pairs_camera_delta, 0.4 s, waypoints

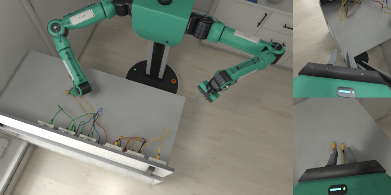R -494 -66 1521, -57 -6 82, 57 -74 35, 31. L 286 16 1255, -40 51 76, -61 -77 19, 31. Base. Camera 1468, 6 -39 -92

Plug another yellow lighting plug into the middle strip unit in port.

R: position x=-17 y=+3 z=+37 rotation rx=-0.3 ry=+1.1 rz=+1.5 | L: position x=+0 y=+0 z=+0 | base forward=+0 left=+0 turn_left=+0.0
